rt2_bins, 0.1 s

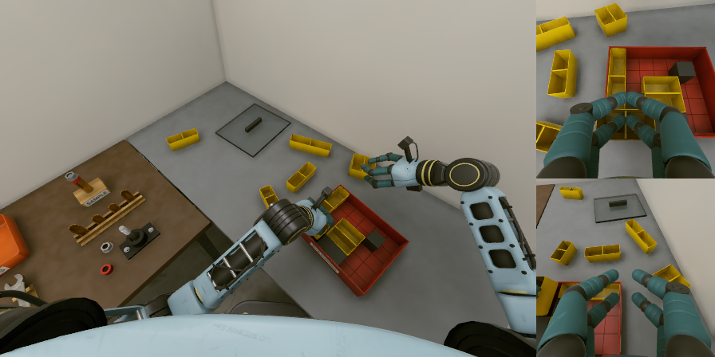R 505 -275 182, 54 50 -67, 68 -73 0, 16, tips 19 -16 131, 19 16 131, -19 16 131, -19 -17 131. L 383 -128 119, 43 -48 -76, -74 -67 0, 0, tips 19 7 129, 19 -4 128, -19 -7 131, -19 7 131. Base. Head 3 56. Camera 124 1 672, 56 3 -83, 5 -100 0

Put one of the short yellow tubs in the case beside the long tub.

0 128 128 128 128 128 128 218 128 128 128 128 128 128 128 128 128 128 128 128 128 128 127 129 128 128 254 128 132 130 128 123 132 128 123 132 128 132 132 128 128 128 128 128
